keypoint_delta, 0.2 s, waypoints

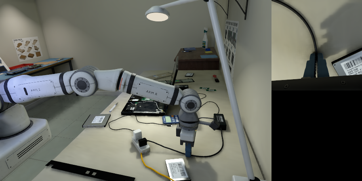R 163 492 572, 0 100 0, -38 0 -92, 4. Base. Camera 505, -3 35 94, 100 9 0

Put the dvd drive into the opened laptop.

R499500499507500515497501489
